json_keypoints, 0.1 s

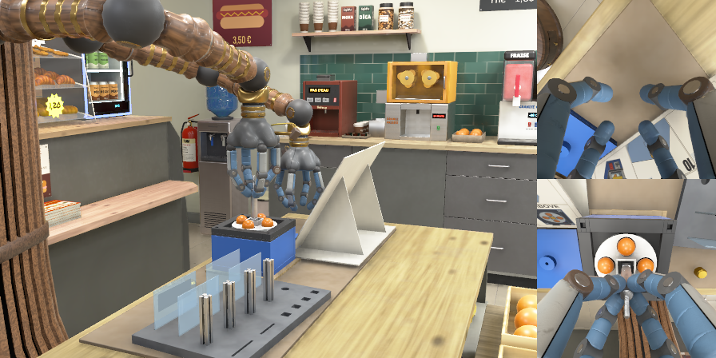R 646 -51 204, 0 0 -100, -87 -50 0, 10, tips 0 -15 178, 15 0 179, 0 15 178, -15 0 179. L 721 331 87, 0 -1 -100, 27 96 -1, 54, tips 0 36 179, 37 0 179, 0 -37 179, -36 0 179. Base. Camera 890 -1460 493, -14 97 -18, 99 14 -1
{"right": {"points": [646.2, -50.4, 324.0, 659.1, -43.3, 203.9, 632.8, -58.5, 204.0], "thumb": [0.0, -14.9, 177.9], "index": [14.8, -0.3, 178.6], "middle": [0.2, 15.0, 178.1], "ring": [-14.9, 0.1, 178.6]}, "left": {"points": [721.5, 331.8, 206.9, 731.0, 366.6, 86.7, 711.0, 295.7, 87.1], "thumb": [0.0, 36.3, 178.7], "index": [36.5, 0.0, 178.9], "middle": [0.0, -36.9, 178.7], "ring": [-36.3, 0.2, 178.6]}, "base": [0.0, 0.0, 0.000]}

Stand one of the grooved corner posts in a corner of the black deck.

{"right": {"points": [646.4, -49.5, 325.0, 655.8, -48.8, 205.0, 635.9, -51.2, 205.1], "thumb": [0.0, 3.6, 165.9], "index": [-15.1, 0.8, 157.6], "middle": [0.2, -13.9, 158.2], "ring": [15.0, 0.1, 157.7]}, "left": {"points": [721.2, 332.1, 206.9, 730.8, 367.1, 86.7, 710.9, 296.0, 87.1], "thumb": [0.0, 37.1, 179.1], "index": [37.2, 0.1, 178.1], "middle": [0.0, -36.4, 178.5], "ring": [-36.4, 0.3, 178.4]}, "base": [0.2, -0.1, 0.000]}
